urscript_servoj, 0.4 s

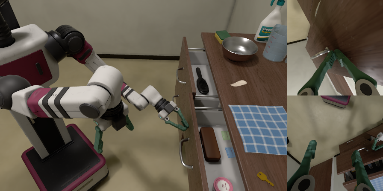R joints 105 -6 12 -157 107 -148, 507 95 321, 0 0 -100, 0 100 0, 100. L joints 3 28 95 9 -29 5, 544 423 99, 93 11 -34, -2 97 24, 0. Torso joints 578. Camera 825 -87 855, -51 48 -71, 68 73 1
servoj([1.8407, -0.1117, 0.2062, -2.7404, 1.8756, -2.5852]) # right
rq_move(0) # right
servoj([0.0477, 0.4887, 1.6526, 0.1587, -0.4986, 0.0934]) # left
rq_move(255) # left
set_torso([0.578])

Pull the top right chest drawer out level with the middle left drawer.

servoj([1.8778, -0.1118, 0.1268, -2.7304, 1.8343, -2.6020]) # right
servoj([0.0961, 0.5187, 1.5748, 0.2099, -0.4738, 0.0696]) # left
rq_move(254) # left
